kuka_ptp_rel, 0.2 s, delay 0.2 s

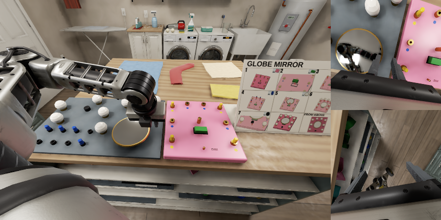R joints 124 110 -119 137 -103 95 -122, 273 -402 1016, 15 -8 -98, -50 -87 0, 110. L joints 86 62 -93 138 66 -90 101, 356 229 998, 29 13 -95, 42 -91 0, 31. Torso joints 471. Base. Head 28 43. Camera 113 39 1350, 65 34 -68, 47 -88 0

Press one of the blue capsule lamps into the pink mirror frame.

L: PTP_REL {A1 -0.72, A2 12.01, A3 0.91, A4 0.24, A5 2.41, A6 3.98, A7 -11.35}
